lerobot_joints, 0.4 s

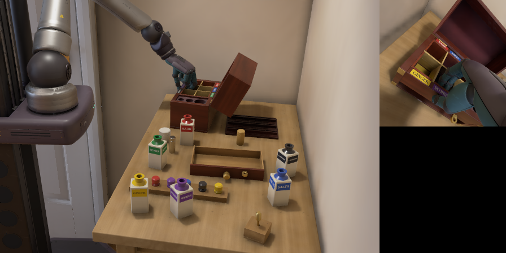R joints -90 42 -52 108 -2 24 64, 439 310 94, 1 -1 -100, 98 -18 1, 13, tips 19 30 125, 23 58 124, 5 57 123, -10 43 56, -22 42 51. Torso joints 665. Base. Camera 443 -1122 667, 1 89 -45, 100 0 3
{"j1.pos": -89.6, "j2.pos": 42.3, "j3.pos": -51.6, "j4.pos": 107.7, "j5.pos": -2.0, "j6.pos": 23.7, "j7.pos": 64.3, "grip.pos": 13, "thumb_x.pos": 19.1, "thumb_y.pos": 29.8, "thumb_z.pos": 125.1, "index_x.pos": 22.7, "index_y.pos": 57.6, "index_z.pos": 123.7, "middle_x.pos": 5.3, "middle_y.pos": 56.9, "middle_z.pos": 123.0, "ring_x.pos": -9.7, "ring_y.pos": 43.0, "ring_z.pos": 55.9, "little_x.pos": -22.0, "little_y.pos": 41.7, "little_z.pos": 51.1, "t1.pos": 664.7, "forward.pos": 0.0, "left.pos": 0.0, "turn_left.pos": 0.0}

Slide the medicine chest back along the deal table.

{"j1.pos": -89.6, "j2.pos": 42.3, "j3.pos": -51.6, "j4.pos": 107.7, "j5.pos": -2.0, "j6.pos": 23.8, "j7.pos": 64.3, "grip.pos": 29, "thumb_x.pos": 17.4, "thumb_y.pos": 22.7, "thumb_z.pos": 124.3, "index_x.pos": 23.9, "index_y.pos": 69.2, "index_z.pos": 124.7, "middle_x.pos": 6.3, "middle_y.pos": 67.4, "middle_z.pos": 124.2, "ring_x.pos": -9.7, "ring_y.pos": 42.0, "ring_z.pos": 57.9, "little_x.pos": -22.0, "little_y.pos": 41.7, "little_z.pos": 54.1, "t1.pos": 664.6, "forward.pos": 0.1, "left.pos": 0.0, "turn_left.pos": 0.0}
